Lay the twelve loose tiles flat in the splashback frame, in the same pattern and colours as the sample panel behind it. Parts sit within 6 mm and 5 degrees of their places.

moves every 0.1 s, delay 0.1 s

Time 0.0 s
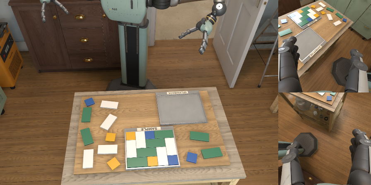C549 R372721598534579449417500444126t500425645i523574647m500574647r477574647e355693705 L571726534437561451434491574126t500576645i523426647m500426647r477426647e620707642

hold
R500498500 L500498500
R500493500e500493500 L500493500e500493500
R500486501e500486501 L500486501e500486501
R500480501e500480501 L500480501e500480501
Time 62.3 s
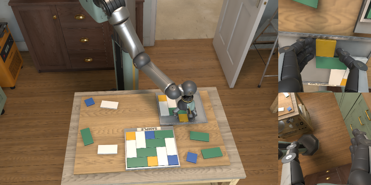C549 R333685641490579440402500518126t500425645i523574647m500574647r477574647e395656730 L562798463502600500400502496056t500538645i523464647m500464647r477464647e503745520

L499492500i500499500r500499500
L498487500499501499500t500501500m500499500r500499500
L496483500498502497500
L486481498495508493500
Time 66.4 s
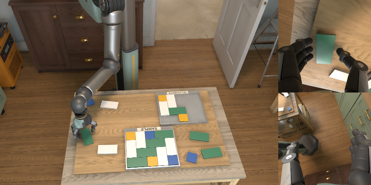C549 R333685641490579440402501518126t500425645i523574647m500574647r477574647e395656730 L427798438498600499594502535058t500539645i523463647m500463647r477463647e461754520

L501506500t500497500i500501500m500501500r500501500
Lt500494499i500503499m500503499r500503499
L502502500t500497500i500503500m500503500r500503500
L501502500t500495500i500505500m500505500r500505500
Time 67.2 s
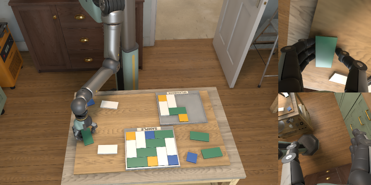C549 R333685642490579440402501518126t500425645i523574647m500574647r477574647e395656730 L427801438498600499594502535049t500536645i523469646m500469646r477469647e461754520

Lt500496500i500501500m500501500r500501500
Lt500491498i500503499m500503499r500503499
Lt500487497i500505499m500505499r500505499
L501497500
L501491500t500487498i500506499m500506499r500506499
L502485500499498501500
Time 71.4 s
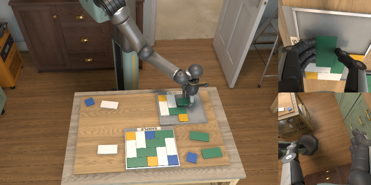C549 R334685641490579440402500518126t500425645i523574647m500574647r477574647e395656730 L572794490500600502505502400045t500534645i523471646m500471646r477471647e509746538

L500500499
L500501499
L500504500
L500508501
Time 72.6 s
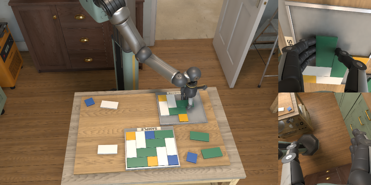C549 R333685642490579440402500518126t500425645i523574647m500574647r477574647e395656730 L570799489500600502506502400047t500535645i523471647m500471647r477471647e506748536

Li500499500m500499500r500499500
Lt500503500i500497500m500497500r500497500
Lt500505500i500493500m500494500r500493500
Li500494500m500494500
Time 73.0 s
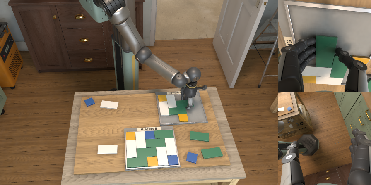C549 R333685642490579440402500518126t500425645i523574647m500574647r477574647e395656730 L570799489500600502506502400051t500537645i523468647m500468647r477468647e506748536

Lt500502500
hold
hold
L499500499
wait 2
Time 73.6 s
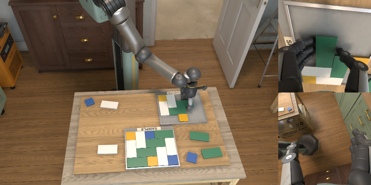C549 R333685642490579440402500518126t500425645i523574647m500574647r477574647e395656730 L570799489500600502506502400058t500540645i523464647m500463647r477463647e506748536

hold
L499495500
L499490500i500499500m500499500
L498486498500501499500
L495482494498504496500t500499500
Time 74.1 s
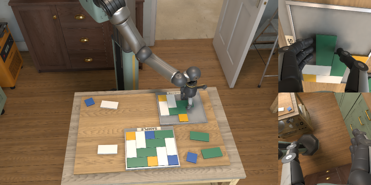C549 R333685641490579440402500518126t500425645i523574647m500574647r477574647e395656730 L570797489500600502506502400058t500540645i523463647m500463647r477463647e507747537

L486480485495509491500e486508514
L476481474493515486500
L463486463492523485500
L454491457493528486500
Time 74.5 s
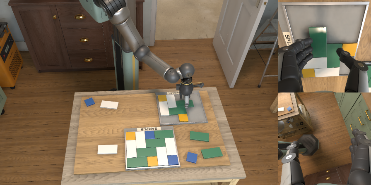C549 R334685642489579440402500518126t500425645i523574647m500574647r477574647e395656730 L564789482513599494492495400058t500539645i523463647m500463647r477463647e502750543

L448496456495529488500
L446499459497529491500
L443501463500530495500
L442501467502530497500
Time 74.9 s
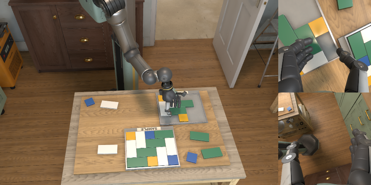C549 R333685641490579440402500518126t500425645i523574647m500574647r477574647e395656730 L542787464524594478450493414058t500539645i523463647m500463647r477463647e488755544

L439500473502529497500
L437500478502529497500
L436500484502530498500
L434500489502530498500
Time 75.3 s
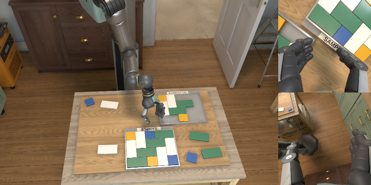C549 R333685641490579440402500518126t500425645i523574647m500574647r477574647e395656730 L515787452518594471417499445058t500539645i523463647m500463647r477463647e485756546

L434500495502529498500
L434500501502529497500
L434500507501530497500
L435500513501530498500
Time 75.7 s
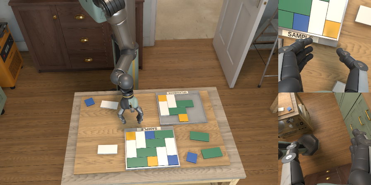C549 R333685641490579440402501518126t500425645i523574647m500574647r477574647e395656730 L485787449509594468401505487058t500539645i523463647m500463647r477463647e485755550

L438500520501529498500
L440500526501529498500
L443500532501530498500
L447501538501530498500
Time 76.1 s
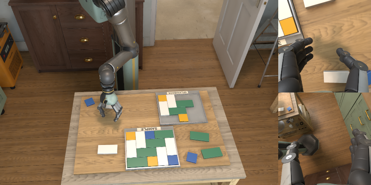C549 R333685642490579440402501518126t500425645i523574647m500574647r477574647e395656730 L456787458499595467406510532058t500539645i523463647m500463647r477463647e488754555

L452503543503529498500
L457505547506529497500
L465509547510527494500
L474512542513523492500
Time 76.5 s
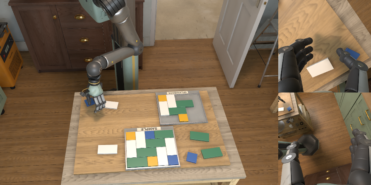C549 R333685642490579440402501518126t500425645i523574647m500574647r477574647e395656730 L433788477490596474430511570058t500539645i523463647m500463647r477463647e496751558

L483514533514517491500
L489514523513512491500
L495511513509507494500
L499507506505503497500
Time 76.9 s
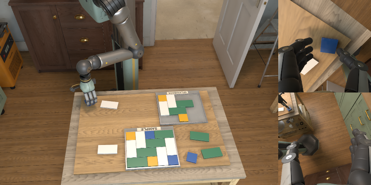C549 R333685642490579440402501518126t500425645i523574647m500574647r477574647e395656730 L425793493498600494453505588058t500539645i523463647m500463647r477463647e495753550

L501503502502501499500
hold
hold
L501500499
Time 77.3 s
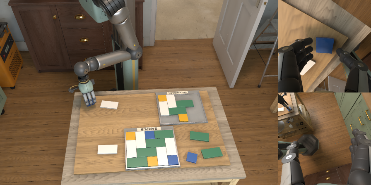C549 R333685642490579440402501518126t500425645i523574647m500574647r477574647e395656730 L424795495501600498456502590058t500539645i523463647m500463647r477463647e493753550

hold
hold
hold
L502500499
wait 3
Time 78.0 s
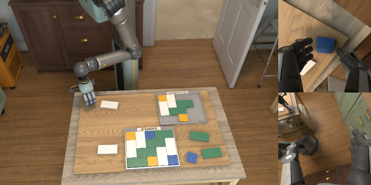C549 R333685642490579440402501518126t500425645i523574647m500574647r477574647e395656730 L424795495501600498456502590058t500539645i523463647m500463647r477463647e493753550

L501507500
L502513500
L502513500
L501510500t500498500i500502500m500502500r500502500
L501506500t500497500i500501500m500501500
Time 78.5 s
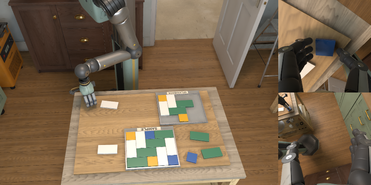C549 R333685642490579440402501518126t500425645i523574647m500574647r477574647e395656730 L424800495501600498456502590058t500539645i523463647m500463647r477463647e492753552

Lt500494499i500503500m500503500r500503499
L501502499t500490498i500505499m500505499r500505499
L502503499t500487498i500507499m500507499r500506499
Lt500488498i500507499m500507499r500506499
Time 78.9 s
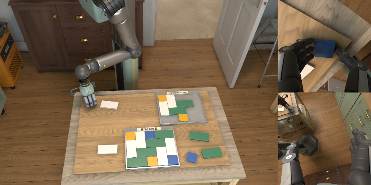C549 R333685642490579440402501518126t500425645i523574647m500574647r477574647e395656730 L424801495501600498456502590052t500536644i523466646m500466646r477466646e492753553

Lt500489499i500506500m500506500r500506500
Li500506500m500506500r500506500
Lt500489498
Lt500488498i500506499m500506499r500506499
hold
L501502499
L501497499
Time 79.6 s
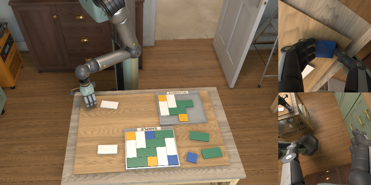C549 R333685642490579440402501518126t500425645i523574647m500574647r477574647e395656730 L424801495500600498456502590045t500532644i523469646m500469646r477469646e492753553

L502492498
L502486497499499500500
L503481493498496501500
L509479481493491506500
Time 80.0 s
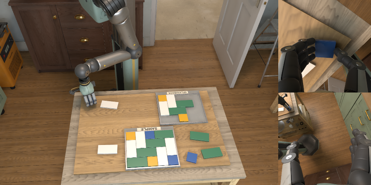C549 R333685641490579440402500517126t500425645i523574647m500574647r477574647e395656730 L425798495501600498455502589045t500532645i523469646m500469646r477469646e493753551

L516480468488485510500
L526482456487478509500
L535485447487472508500
L543490446489470506500
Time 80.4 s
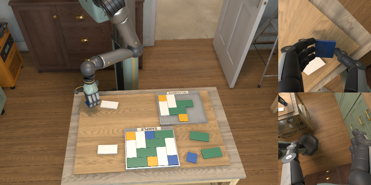C549 R333685642490579440402501518126t500425645i523574647m500574647r477574647e395656730 L431789481492598483436508576045t500532645i523469646m500469646r477469646e494752554

L549495451492470504500
L555498458495470503500
L561500464498470503500
L564500472499470502500
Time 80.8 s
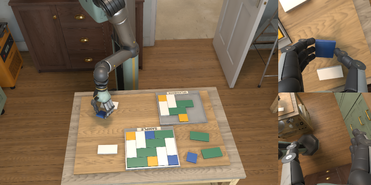C549 R333685642490579440402501518126t500425645i523574647m500574647r477574647e395656730 L452786459496595468408509539045t500532645i523469646m500469646r477469646e487754555

L567500479499470502500
L570500487499470502500
L570500495499470503500
L570499503499470502500
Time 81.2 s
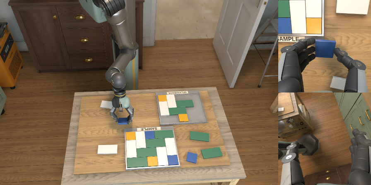C549 R333685641490579440402501518126t500425645i523574647m500574647r477574647e395656730 L481786450506594468400505495045t500532645i523469646m500469646r477469646e484756550

L569500511498470502500
L567500519498470502500
L564500526499470503500
L561500532499470502500
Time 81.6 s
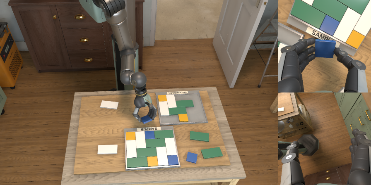C549 R333685641490579440402500518126t500425645i523574647m500574647r477574647e395656730 L511786454516594471413500451045t500532645i523469646m500469646r477469646e484756549

L558500538498470502500
L554500544498470502500
L549500549498470502500
L545501552500470504500
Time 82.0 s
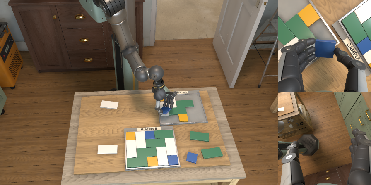C549 R333685641490579440402500518126t500425645i523574647m500574647r477574647e395656730 L537786470524594477443495418045t500532645i523469646m500469646r477469646e486755553

L539504554502471507500
L533508552504474510500
L526512546506477514500
L518513535507483516500
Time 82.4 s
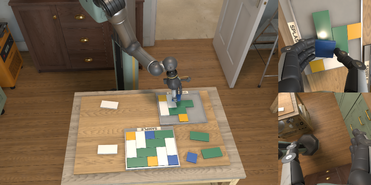C549 R333685642490579440402500518126t500425645i523574647m500574647r477574647e395656730 L554788494521597489484493402045t500532645i523469646m500469646r477469646e492753559

L512513525507488515500
L506510514505493510500
L502506506502497505500
L500503502501499502500
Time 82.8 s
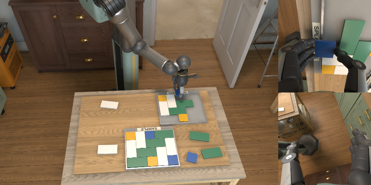C549 R334685642490579440402500518126t500425645i523574647m500574647r477574647e395656730 L560794506501600501505501400045t500532645i523469646m500469646r477469646e499750558

hold
hold
hold
L500505499500501499500
